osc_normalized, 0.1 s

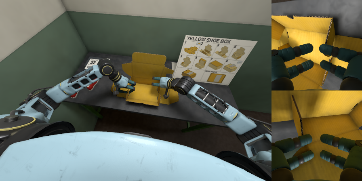R 501 -73 82, 54 46 -70, -28 89 37, 13, tips 17 -15 110, 19 14 109, -19 14 109, -19 -13 109. L 399 94 80, 0 -47 -88, 1 88 -47, 9, tips 19 12 107, 19 -14 109, -19 -14 109, -19 14 109. Base. Camera 117 11 588, 50 8 -86, 16 -99 0

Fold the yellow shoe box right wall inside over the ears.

[0.000, 0.000, 0.000, 0.000, 0.000, 0.000, 0.74, 0.000, 0.000, 0.000, 0.000, 0.000, 0.000, 0.000, 0.000, 0.000, 0.000, 0.000, 0.000, 0.062, -0.006, -0.013, 0.001, -0.042, -0.001, 0.80, 0.000, 0.007, 0.004, 0.000, 0.000, 0.000, 0.000, 0.000, 0.000, 0.000, 0.000, 0.000, 0.000, 0.000, 0.000]
